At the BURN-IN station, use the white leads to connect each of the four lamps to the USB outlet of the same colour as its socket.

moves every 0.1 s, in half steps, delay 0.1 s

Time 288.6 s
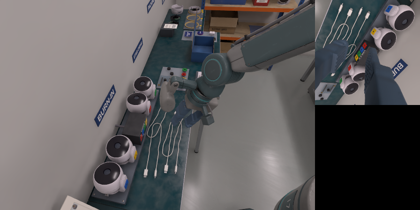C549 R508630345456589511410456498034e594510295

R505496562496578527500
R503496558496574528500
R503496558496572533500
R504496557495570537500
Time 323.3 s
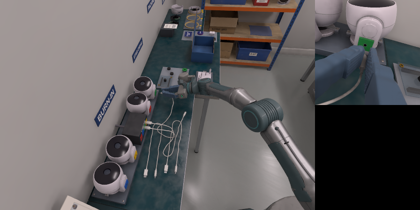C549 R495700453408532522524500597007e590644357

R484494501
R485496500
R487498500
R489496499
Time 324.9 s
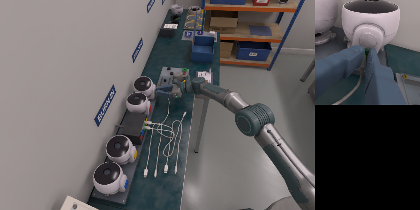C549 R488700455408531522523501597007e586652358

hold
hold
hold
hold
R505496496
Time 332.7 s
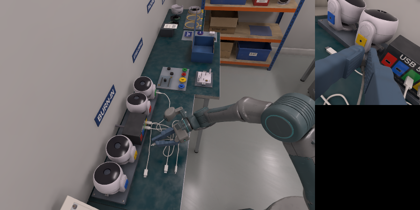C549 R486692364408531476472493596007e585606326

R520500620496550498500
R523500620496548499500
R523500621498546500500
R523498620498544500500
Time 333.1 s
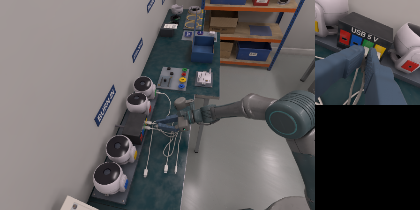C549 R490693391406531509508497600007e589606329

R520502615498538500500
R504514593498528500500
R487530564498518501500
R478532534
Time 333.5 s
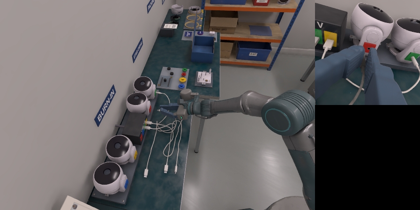C549 R494694415411532533534499594007e588611334

R481524512500504500500
R489510500
hold
hold
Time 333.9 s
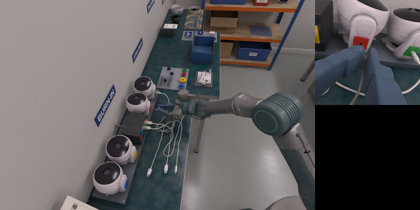C549 R490700420413532536538500592007e585616337

hold
R490496498
R480496500501498502500
R478496501
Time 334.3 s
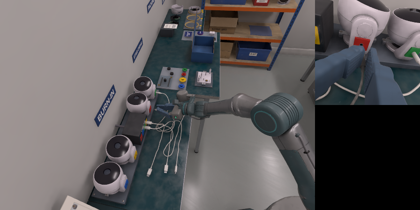C549 R488700420412532536538500592007e584617337

R483498501
R487496499
R489496500
R489496500
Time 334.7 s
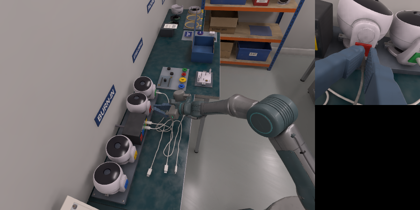C549 R484700421412531536538500593007e582619337

R487498499
R480496500
R475496503
R475496502
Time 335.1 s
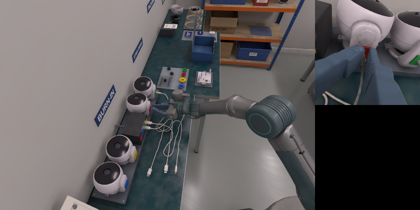C549 R483700421412532536538500593007e581620338

R477498503
hold
hold
R487498499
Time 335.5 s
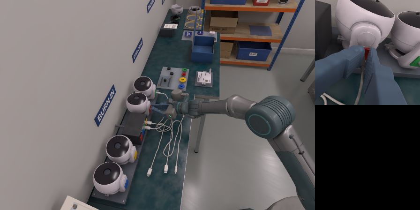C549 R482700422412533535538500593007e580621338

R493496499
R497498497
R500498496
hold
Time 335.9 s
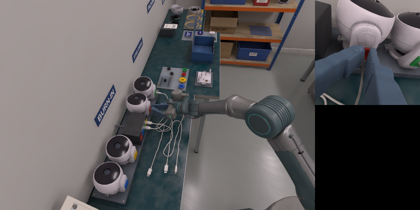C549 R482700422412532536538500593008e581620338

hold
R501496497
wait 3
R503496497500500500510
R503496497500500500508
hold
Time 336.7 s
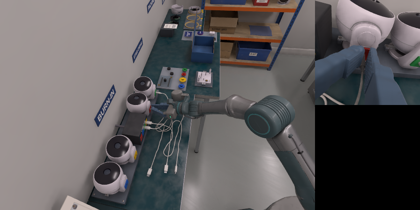C549 R482700421412532535537500593008e581620338

hold
R501494497
R506480493502500499500
R513462485503498501500
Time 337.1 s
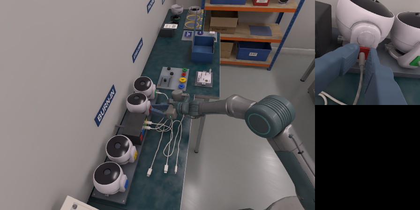C549 R482700422412532536538500593016e581620338

R518458451504486500500
R521470412504472499518
R518484390504460499500
R515494383504452501500
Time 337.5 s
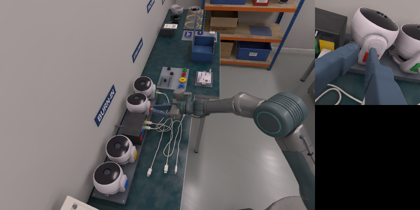C549 R486693411409531527528497596016e585612333

R514500380504446502500
R516498379504440502500
R518496379504436503500
R518498381504434501500
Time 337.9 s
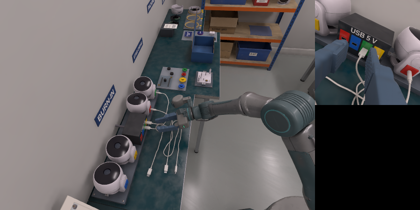C549 R489692386405530493490494599034e588609332

R518498382504432500500
R521500382501432498500
R523506383499434496500
R523512388498436494500
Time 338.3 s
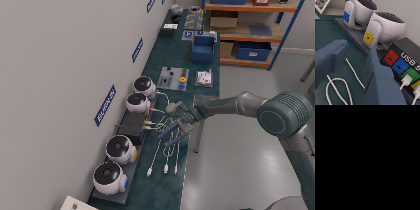C549 R493692361419531450445492583034e585612333

R516534414497446492500
R508556448495460491500
R502556474495476494500
R500540488495490496500
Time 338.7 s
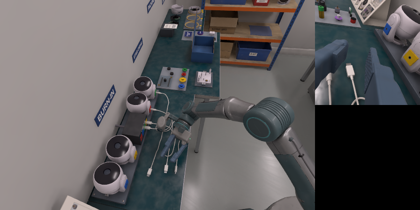C549 R496700344446533423418497557034e577620335

R500518493
R501506494
R501498497
hold
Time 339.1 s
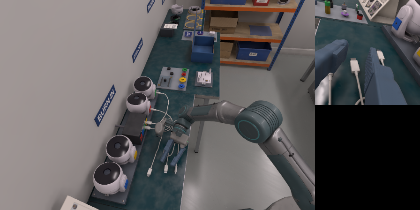C549 R496706342450533420415500553034e574625337

R502498499500500500494
R499508491500498500500
R496522483500496500500
R496528483500496500500
R499526491
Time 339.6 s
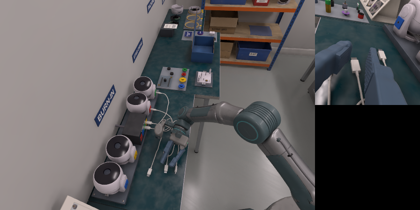C549 R495708341451533419414500552028e573627337

R501518497
R501512497
R501508497
R501506497
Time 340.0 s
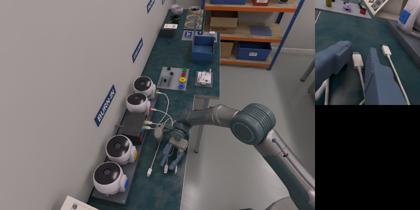C549 R495713340452532419414500551028e571630338

hold
hold
R502502499500500500472
hold
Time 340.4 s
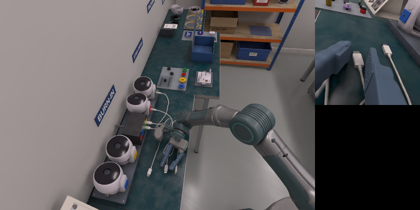C549 R495714340452532418414500551028e571630338

hold
hold
hold
hold
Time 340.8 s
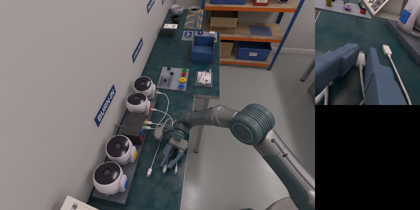C549 R495714340452531418414500551015e571631338

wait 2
R501478497505500501500
R499452498505506504500
R497420502500528512500
R494408510493554517500
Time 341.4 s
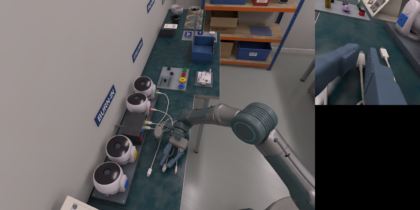C549 R494709340450532420415498552015e573626337

R490418529491568518500
R486442551491574513500
R484470569493576508500
R486488578495574503500
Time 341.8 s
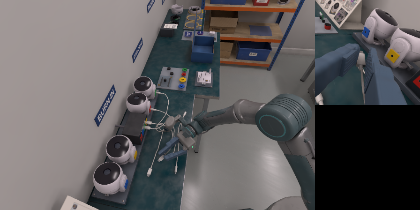C549 R492693346416520451448493585015e584609328

R487496581497570500500
R489498582498568496500
R490500584497564493500
R490504581496560492500
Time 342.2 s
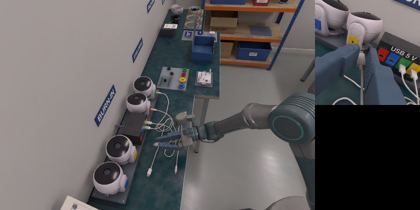C549 R489692364402519500499496600015e587602322

R482516572495550491500
R472528554495538492500
R469532532497522495500
R475526513497510497500
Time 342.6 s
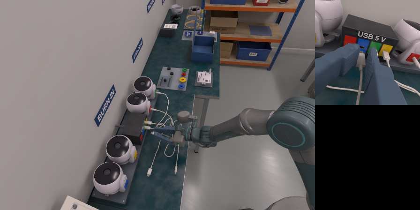C549 R486696380409525534535499594015e582602318

R486512502
hold
hold
hold
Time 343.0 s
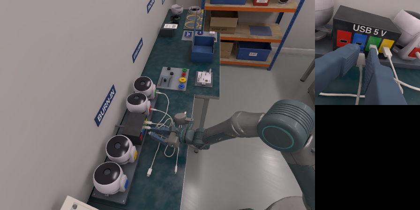C549 R483700382411527538539500592015e579605319

hold
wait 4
R488496499504500500500
R478498499
R477498500504500499500
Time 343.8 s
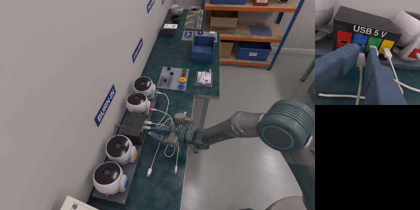C549 R481699382411527538539499592015e578605319

R483498500
R488496502
R490496501
R490496501
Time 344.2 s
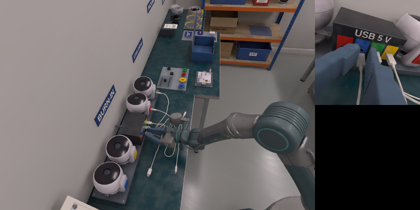C549 R477700382412527538539497592015e576607319

R487498499
R480498502
R474498503
R466498506
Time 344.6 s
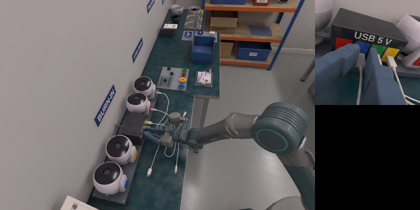C549 R475700383412527538539497592015e575608319

R458498506
R462498505
R468496505
R480496504
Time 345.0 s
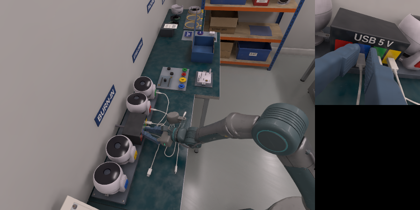C549 R474700383412529538539497592015e574608319

R492496500
R498496499
R499496496
R499496496
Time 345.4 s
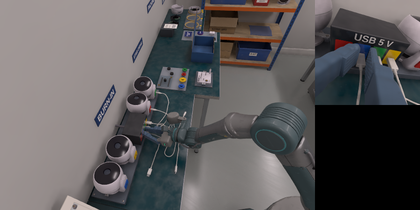C549 R474700383412528538538497592015e574608319

hold
hold
R501496498500500500500
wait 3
R503496497500500500510
R503496497500500500505
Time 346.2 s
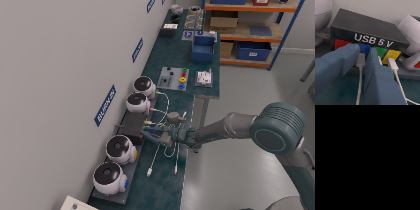C549 R474700383412527538538497592015e575608319

hold
hold
R503490495501500502500
R508472492501500504500
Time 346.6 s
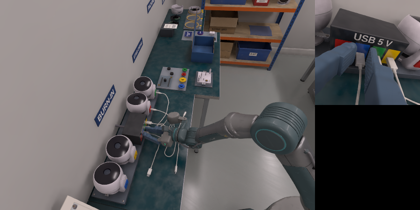C549 R475699383412527538538497592020e575608319

R513460471503496503500
R508462435502486501500
R500476407501474498500
R495488393502466498500
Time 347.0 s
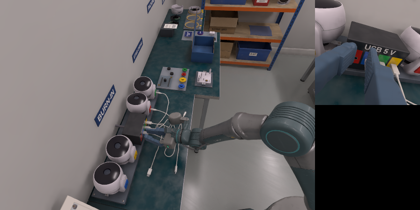C549 R476693374409526532532497595020e578603315

R493500390502462498500
R491512390500460498500
R492530407496464496500
R496554445495474493500
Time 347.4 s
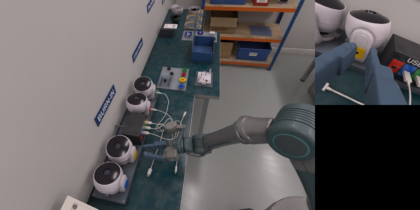C549 R474694351404527506505495600020e579600311

R501564478495484493500
R503552494495492495500
R502530496496496496500
hold
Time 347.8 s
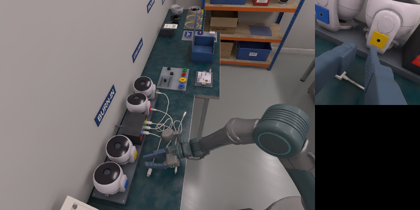C549 R474706346405532496495499600020e575606315

hold
R500498498
hold
hold
R500500490500486500518
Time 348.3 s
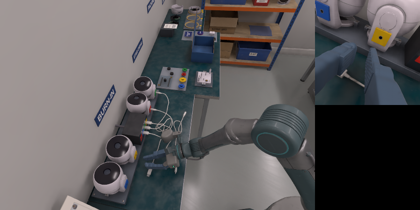C549 R474707346406533495495500600020e574606316

R501502482500474500500
R504506480500468500500
R503504478500466502500
R502504478500468502500
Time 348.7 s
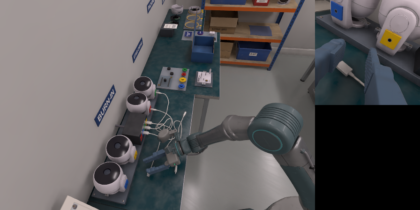C549 R474708343408533477476500597038e574609320

R504504478500468500500
R505504478500468500500
R504504480500470500500
R502510486500480500500
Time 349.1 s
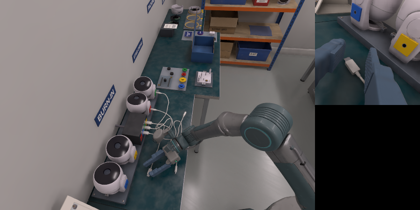C549 R475710339416532456454500589038e572615325

R501516494
R501514498
R501510498
R501508498
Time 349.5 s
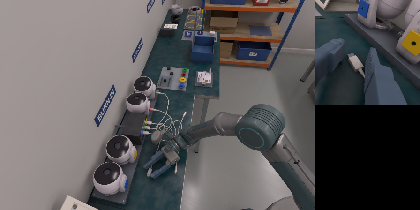C549 R475713338419532451448500586038e570619327

R501504498
R501504498
R501504498500500500462
hold
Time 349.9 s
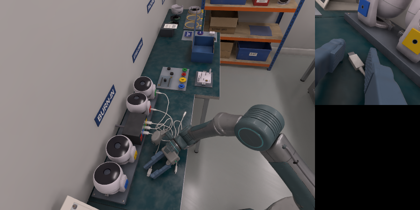C549 R475714338419532451448500586038e569620328

hold
hold
hold
hold
